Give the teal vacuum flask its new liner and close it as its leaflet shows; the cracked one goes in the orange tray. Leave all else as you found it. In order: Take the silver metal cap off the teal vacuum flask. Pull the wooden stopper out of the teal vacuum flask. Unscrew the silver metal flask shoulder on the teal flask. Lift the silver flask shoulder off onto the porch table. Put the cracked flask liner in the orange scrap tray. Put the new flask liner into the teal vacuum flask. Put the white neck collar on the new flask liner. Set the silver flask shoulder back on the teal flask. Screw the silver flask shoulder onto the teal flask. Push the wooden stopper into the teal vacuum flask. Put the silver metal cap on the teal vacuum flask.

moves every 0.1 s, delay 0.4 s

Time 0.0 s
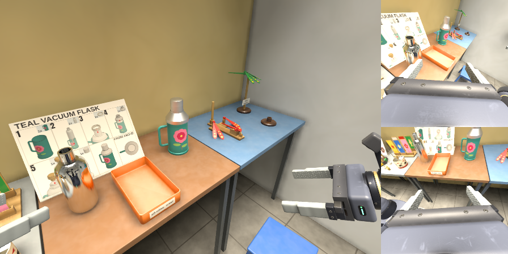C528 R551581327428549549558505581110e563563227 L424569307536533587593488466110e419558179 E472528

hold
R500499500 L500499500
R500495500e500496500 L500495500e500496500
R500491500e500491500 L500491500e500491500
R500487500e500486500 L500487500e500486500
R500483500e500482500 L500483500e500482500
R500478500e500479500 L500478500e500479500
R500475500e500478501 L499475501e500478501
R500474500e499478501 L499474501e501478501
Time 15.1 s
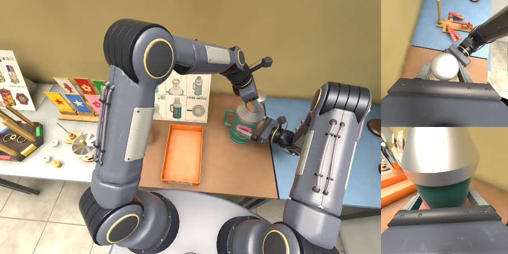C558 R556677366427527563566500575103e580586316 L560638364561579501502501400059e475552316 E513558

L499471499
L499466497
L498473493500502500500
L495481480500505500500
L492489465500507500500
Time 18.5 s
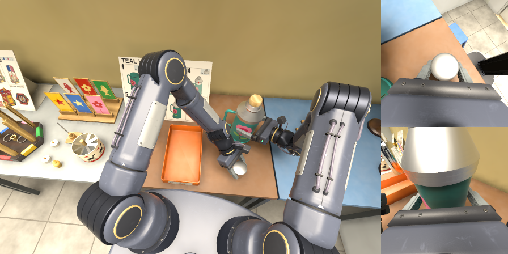C558 R556677366427527563566500575103e580586316 L548695313547579461437500423059e479583338 E513558

hold
hold
L499499499
hold
hold
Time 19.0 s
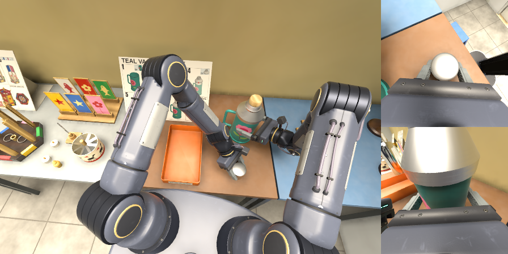C558 R556677366427527563566500576103e580586316 L548698313547579461437500422059e479585339 E513558

hold
L500499499500500500513
hold
hold
L499500500
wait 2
L499493499500500500508
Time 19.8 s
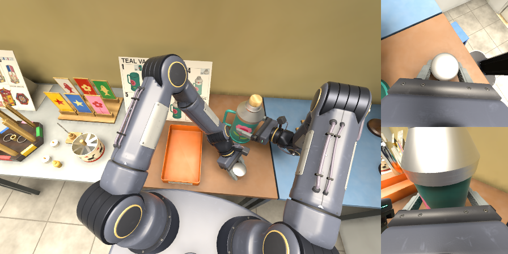C558 R556677366427527563566500576103e580586316 L549698313547579461437500422070e479585339 E513558

L499479499
L499463499500499499503
L500448500500496500500
L500437502500492500500
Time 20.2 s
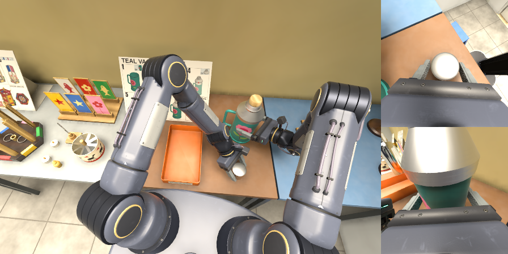C558 R556677366427527563566500576103e580586316 L549697313547579461437500422080e479584339 E513558

L502433505500489500500
L502435509500488500497
L504434515500487500500
L505436520500486500500
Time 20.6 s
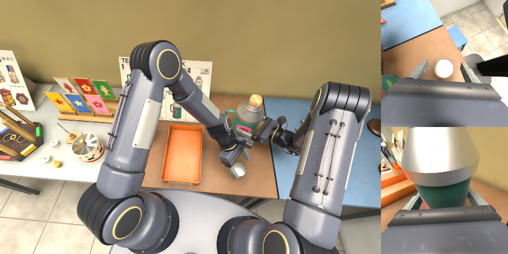C558 R556677366427527563566500576103e580586316 L549676314550579465442500419083e474566330 E513558

L507438528500484500500
L508444537500484500497
L510452547500484500500
L512464554500484500500
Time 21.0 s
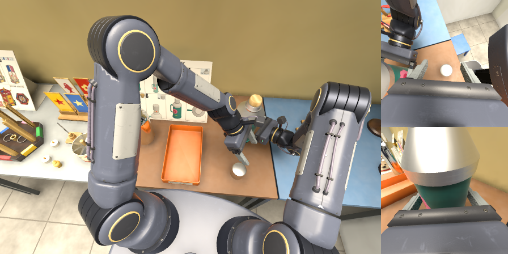C558 R556677366427527563566500576103e580586316 L550652319555579473456500410083e468551317 E513558

L514475561500485500500
L513487559501487500500
L511497554501488500500
L508505541501491499500
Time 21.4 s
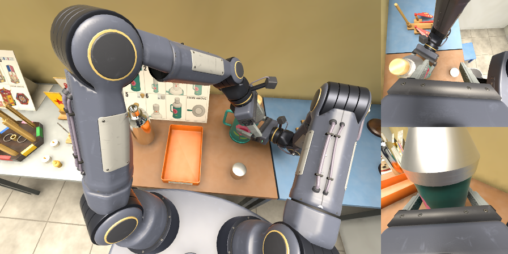C558 R556677366427527563566500576103e580586316 L555628339560579489482500402077e466542304 E513558

L504512523500494499500
L501512509
L499507501501499500500
hold
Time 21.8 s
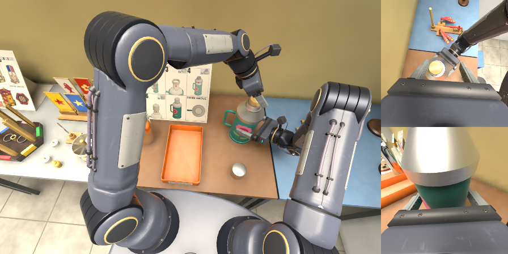C558 R556677366427527563566500575103e580586316 L560626362560580499498500400077e474548310 E513558

hold
hold
hold
hold
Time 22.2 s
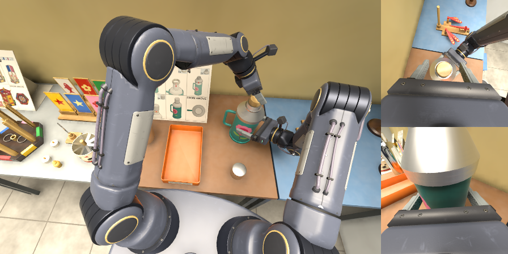C558 R556677366427527563566500576103e580586316 L560630364561580500501500400077e475549312 E513558

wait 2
L498511498500500500494
L498521498
L499523499
L499517499
L499509499
hold
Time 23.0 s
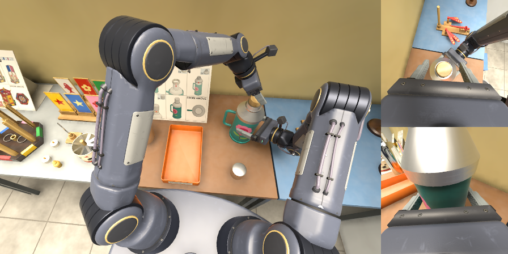C558 R556677366427527563566500576103e580586316 L560631364561580501501500400077e475550313 E513558

L499499499
L499499499500500500460
L499499499500500500460
L499499499500500500460
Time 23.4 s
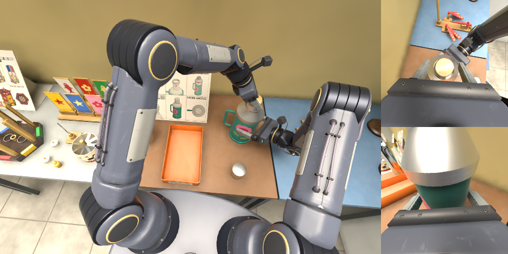C558 R556677366427527563566500576103e580586316 L560639364561580501501500400071e476552315 E513558

hold
hold
L499499499500500499460
L499499499500500499490
L499499499500500500490
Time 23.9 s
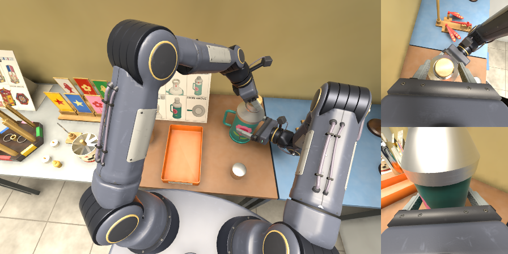C558 R556677366427527563566500576103e580586316 L560639364561580500501500400056e476552315 E513558

L499499499500500500490
hold
hold
hold
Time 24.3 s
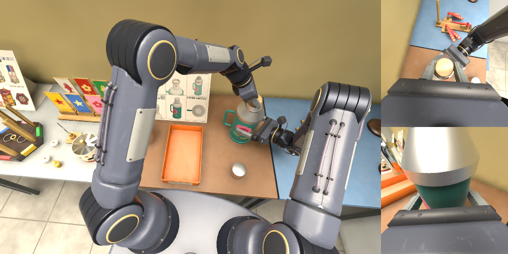C558 R556677366427527563566500576103e580586316 L560639364561579500501500400045e476552316 E513558

hold
L499485499
L499473499
L497471495500502500500
L494479489500503500500
L485486476500506500500
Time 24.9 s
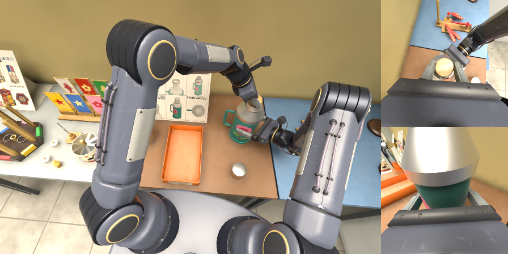C558 R556677366427527563566500576103e580586316 L560639364561579500501500400045e476552316 E513558

L477493461500509500500
L470500450500511500500
L467507444500513500500
L465516443500514501500
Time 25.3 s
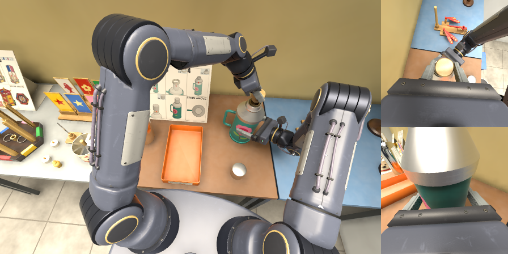C558 R556677366427527563566500576103e580586316 L557628359561579498496500400045e471547310 E513558

L467524446499515501500
L471535450499516500500
L474544455500517500500
L478551463500516500500
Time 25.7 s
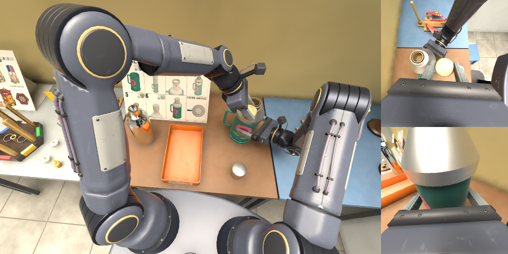C558 R556677366427527563566500576103e580586316 L544631337560579488479501402045e458540303 E513558

L482556470499515500500
L486560478499515500500e511536548
L489563483500514500500e514544550
L492562488501513500500e516549546
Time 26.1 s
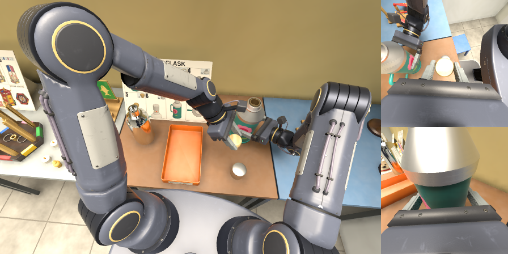C558 R556677366427527563566500576103e580586316 L534646320556579475459501409045e454541306 E513558

L494558492501511500500e517549539
L496546496500508500500e514541528
L497533497500505501500e510530518
L499516499
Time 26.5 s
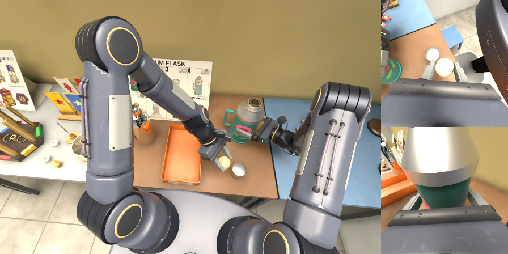C558 R556677366427527563566500576103e580586316 L529672311549579463440500420045e459556325 E513558

L500504499501501500500
hold
L499499499
L499501499
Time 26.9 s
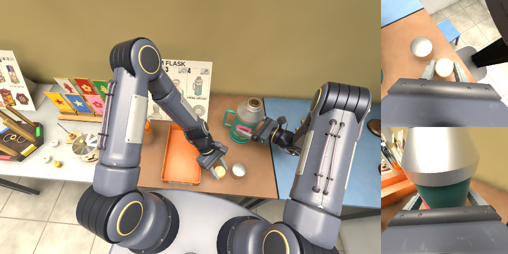C558 R556677366427527563566500576103e580586316 L528690309544579458432499427045e464574338 E513558

L499506499
L500511500
L500511500
L499509499
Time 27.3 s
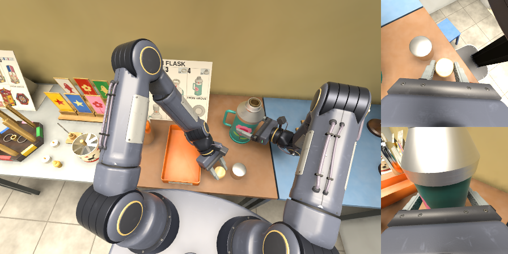C558 R556677366427527563566500576103e580586316 L528691310544579459432500427045e465575338 E513558

L499505499
hold
hold
L499499499
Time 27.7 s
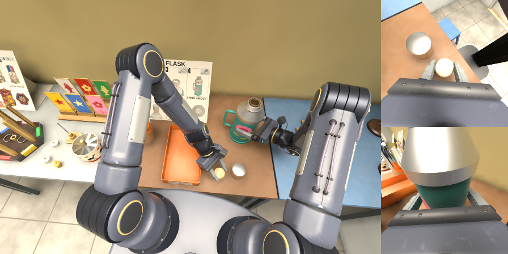C558 R556677366427527563566500576103e580586316 L528695310544579458432500427045e465579340 E513558

hold
hold
hold
L500500499500500500514
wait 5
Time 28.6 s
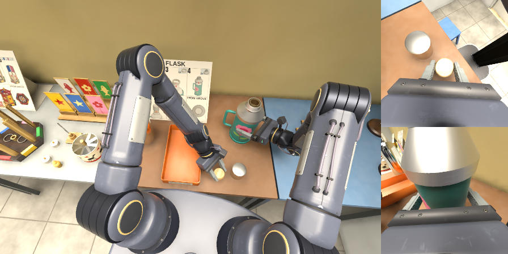C558 R556677366427527563566500576103e580586316 L528696310544579458432500427045e465580341 E513558

L499493499501501499512
L499478500502503498500
L500462501508510496500
L500447502520524490500
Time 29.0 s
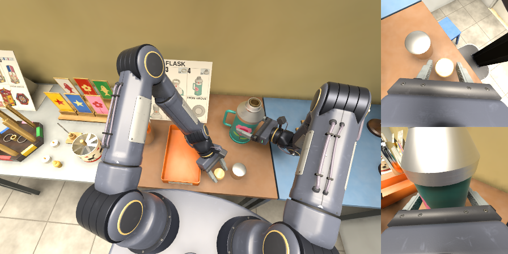C558 R556677366427527563566500576103e580586316 L528696310544579459432500427059e465580341 E513558

L501440503528536486500
L501437505531543485500
L503439507531545487503
L504440509531546489500
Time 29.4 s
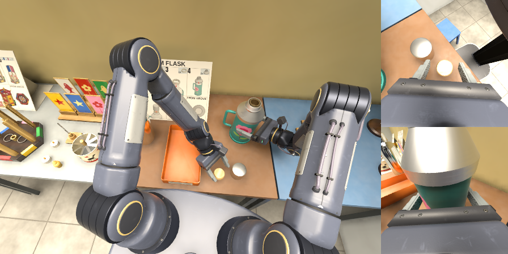C558 R556677366427527563566500576103e580586316 L528684310544581461424510436071e462565332 E513558

L506444511529547491504
L507447514527548493500
L509450517527549495500
L511452520526550496500
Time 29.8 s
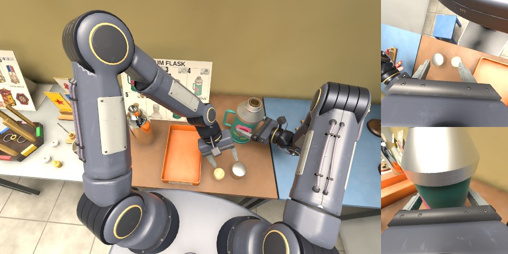C558 R556677366427527563566500576103e580586316 L529658313541587473410543505071e453546313 E513558

L513457523524550498500
L515462528522551500500
L519468531521552501500
L522475536519552502500
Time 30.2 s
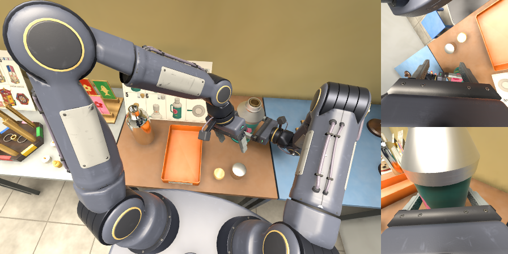C558 R556677366427527563566500576103e580586316 L532638319535592483439536570075e449542307 E513558

L526482542517553504500
L530491548515553505500
L531502551513554506500
L528515546511555506500
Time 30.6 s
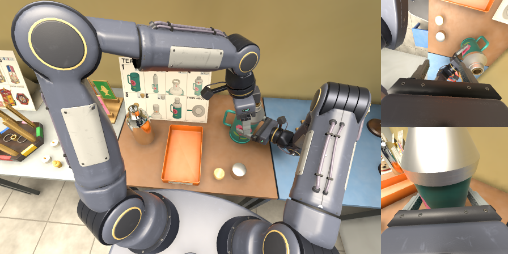C558 R556677366427527563566500576103e580586316 L538621331526596491508507599075e452544310 E513558

L523528537509556507500
L516540526506556507500
L509547517504549507500
L504548508503535505500
